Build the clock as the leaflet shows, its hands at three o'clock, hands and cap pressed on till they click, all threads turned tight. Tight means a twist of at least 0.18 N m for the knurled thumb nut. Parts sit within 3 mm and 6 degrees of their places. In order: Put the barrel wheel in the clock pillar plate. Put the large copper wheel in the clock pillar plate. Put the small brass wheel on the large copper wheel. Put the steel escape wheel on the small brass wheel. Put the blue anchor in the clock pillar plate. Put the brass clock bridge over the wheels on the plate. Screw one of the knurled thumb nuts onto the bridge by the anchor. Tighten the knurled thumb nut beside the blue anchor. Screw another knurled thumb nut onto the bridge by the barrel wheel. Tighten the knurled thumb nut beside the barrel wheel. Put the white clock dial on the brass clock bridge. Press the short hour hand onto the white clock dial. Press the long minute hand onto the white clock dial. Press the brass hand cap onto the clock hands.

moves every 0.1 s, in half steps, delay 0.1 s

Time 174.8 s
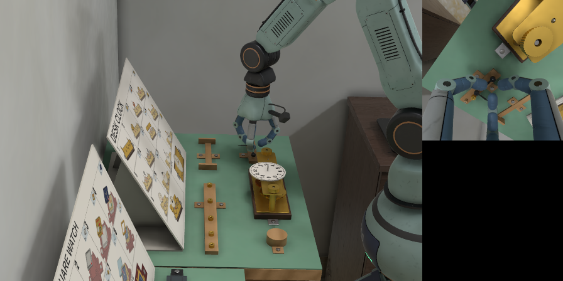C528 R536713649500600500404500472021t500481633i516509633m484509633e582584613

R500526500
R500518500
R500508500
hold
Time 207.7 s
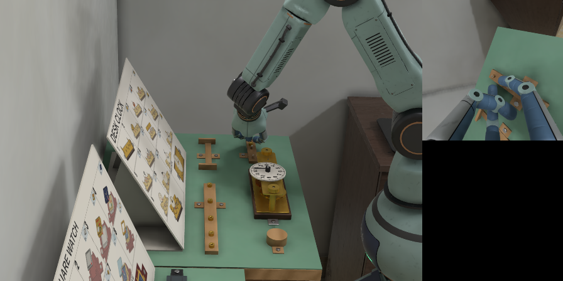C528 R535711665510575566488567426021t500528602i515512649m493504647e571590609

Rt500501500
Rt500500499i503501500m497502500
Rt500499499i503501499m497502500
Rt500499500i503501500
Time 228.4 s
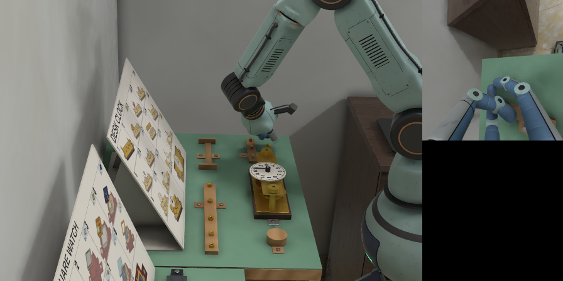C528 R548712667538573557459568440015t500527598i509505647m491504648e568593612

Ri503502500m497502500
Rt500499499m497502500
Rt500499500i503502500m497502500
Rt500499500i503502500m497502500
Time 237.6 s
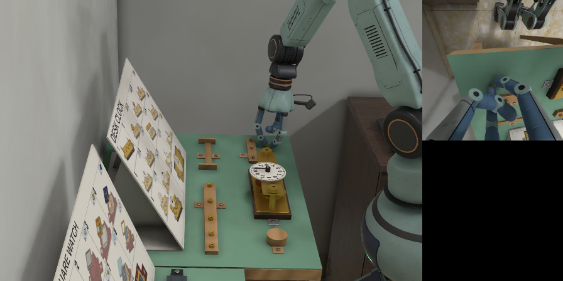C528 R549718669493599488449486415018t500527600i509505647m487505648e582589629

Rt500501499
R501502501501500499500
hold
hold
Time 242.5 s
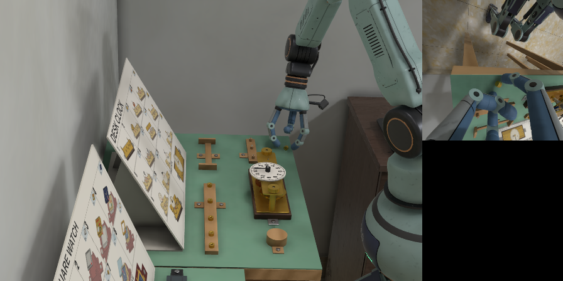C528 R560719669490594467472465410037t500528602i523513647m479512647e584592638

hold
hold
R496500499
R491500498t500500499
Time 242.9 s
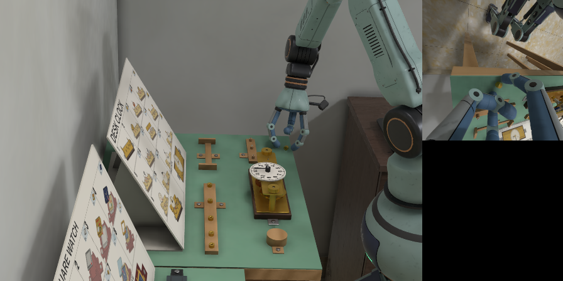C528 R560719669490594467472465410037t500528603i523513647m479512647e583592638

R490500499
R493500502
R496500502t500500501
R496500502t500500501
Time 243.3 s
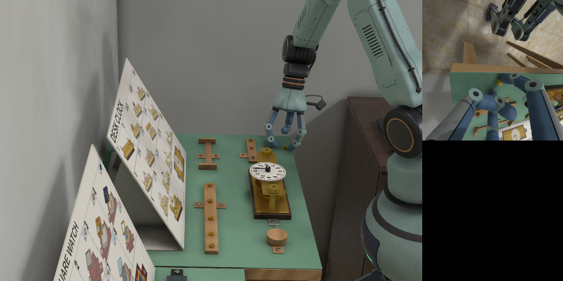C528 R558719669490594467472465410037t500528602i523513647m479512647e583592638

R496500502
R497500503
R497500503t500500499
R496500502
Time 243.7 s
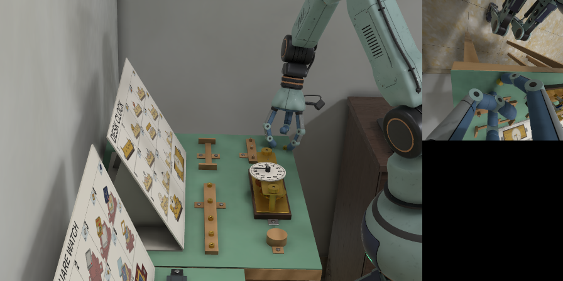C528 R557719669490594467472465410037t500528603i523513647m479512647e582593638

hold
Rt500500501
Rt500500501
hold
hold
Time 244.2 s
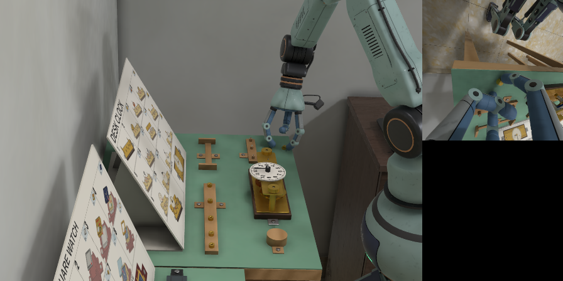C528 R557719669490594467472465410037t500528603i523513647m479512647e582593639

R499500501t500500499
R495500503
R492500503
R492500503t500500501
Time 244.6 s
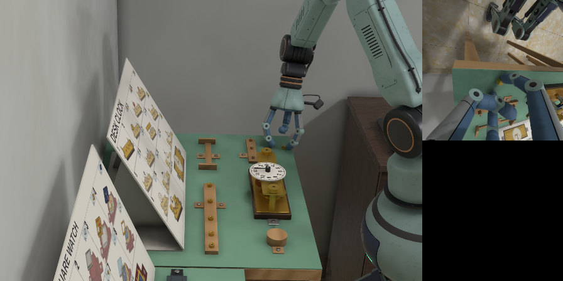C528 R556719670490594467472465410037t500528602i523513647m479512647e582593639

R495500503t500500501
R495500503
R495500503
R493500502t500500499
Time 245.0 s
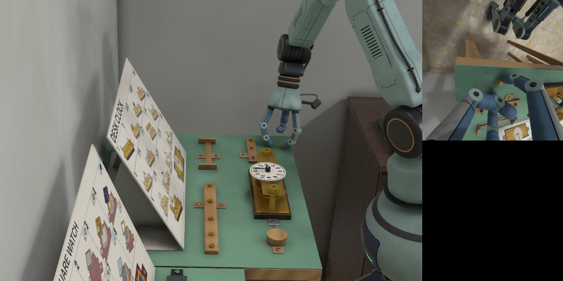C528 R555719671490594467472466410037t500528603i523513647m479512647e581593639

R493500502
R495500503
hold
R499500501500498500500t500500501
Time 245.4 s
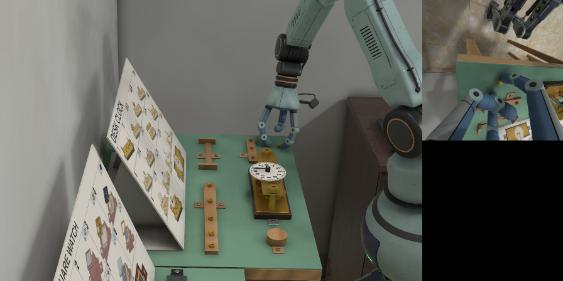C528 R553719671490594467472465410037t500528602i523513647m479512647e581594639

hold
hold
R497500500t500500499
R493500502
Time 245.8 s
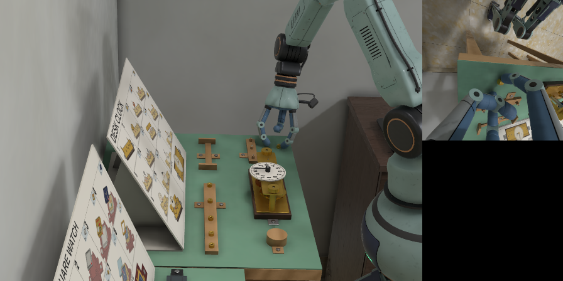C528 R553719671490594467473465410037t500528603i523513647m479512647e581594640

R493500502
R493500502t500500501
R493500502t500500501
R493500502
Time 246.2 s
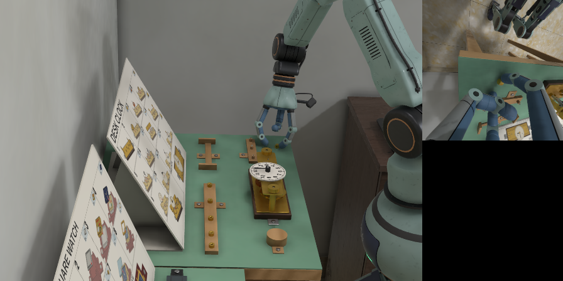C528 R552719672490594467473465410037t500528602i523513647m479512647e580594640

R492500503
R493500505t500500499
R496500502
hold
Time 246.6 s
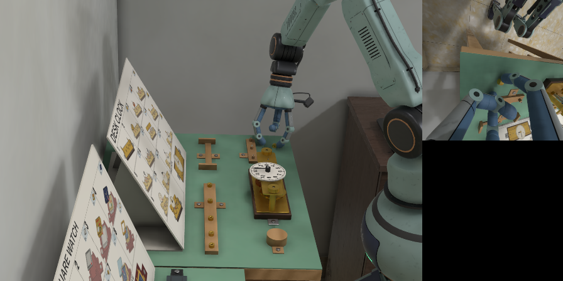C528 R550719672490594467473465410037t500528602i523513647m479512647e580595640

R504498498t500500501
R507496498t500500501
R506492500
R504486501
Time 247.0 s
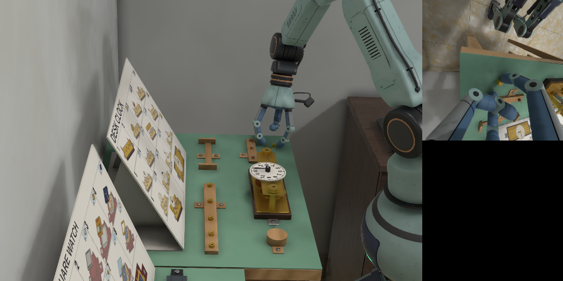C528 R551719672490594467473465410037t500528603i523513647m479512647e580595640

R504484501t500500499
R503488500
R500494500
Rt500500501
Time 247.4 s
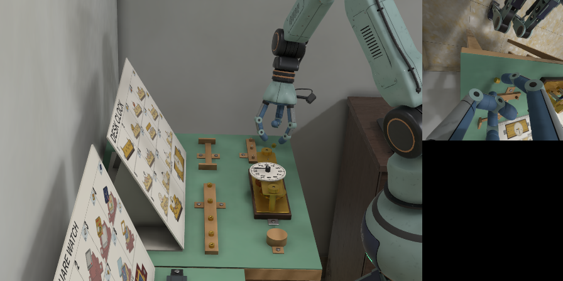C528 R552716672490594467473465410037t500528602i523513647m479512647e581593638

R500498500t500500501
hold
R501500501
R503502505t500500499
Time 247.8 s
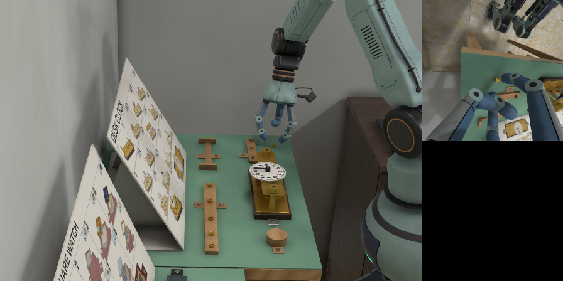C528 R552715672490594467473465410037t500528603i523513647m479512647e581593638

R508502509
R509502511
R509502511t500500501
R505502507t500500501
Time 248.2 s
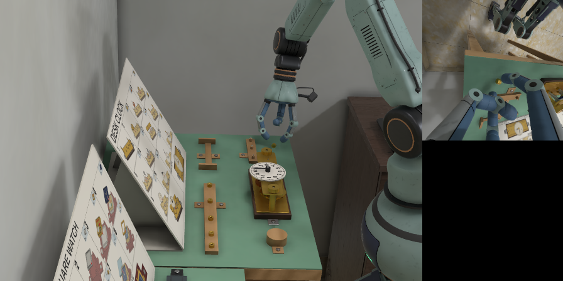C528 R553716674490594467473465410037t500528602i523513647m479512647e582593639

hold
R500500500
Rt500500499
Ri498499501m502499501
hold
Rt500500501
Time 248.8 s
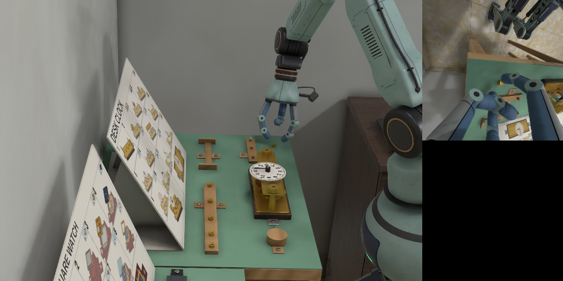C528 R553716675490594467473465410037t500529602i523513647m479512647e582594640

Rt500500501i498499501m502499501
Ri498499500m502499500
Ri498499501
Rt500500499i498499500m502499500
Ri498499500m502499500
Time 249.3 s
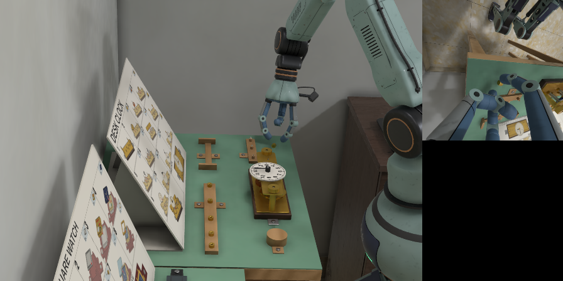C528 R553716675490594467473465410032t500529602i520511648m482511648e582594640

Ri498499500m502499500
Ri498499500m502499500
Ri498499500m502499500
Ri498499500m502499500
Ri498499500m502499500
R500502500i497499500m503498500
R499504499i497498500
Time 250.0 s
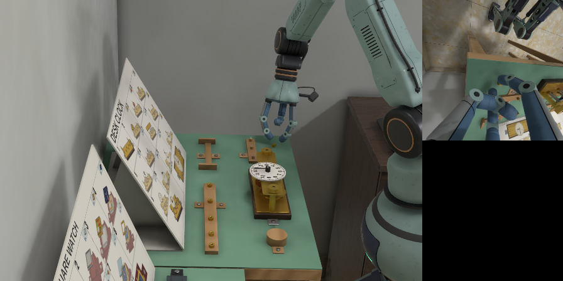C528 R553716675490594467473465410027t500528602i516509648m485509648e582594640

R500508497i497498499m503498499
R500510497t500500501i497498499m504498499
R498510496i496498499m504498499
hold
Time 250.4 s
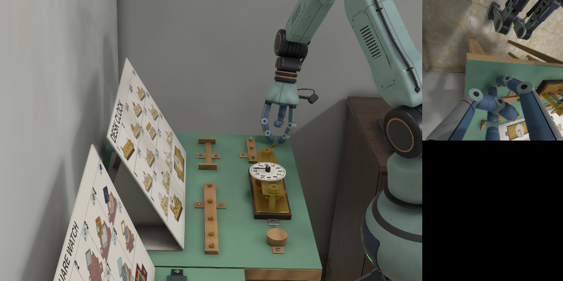C528 R553717674490594467473465410022t500529602i513507648m488507647e581594640

Ri497498499
R500500500t500500499
hold
Rt500499500i496498499m503498499
Rt500498501
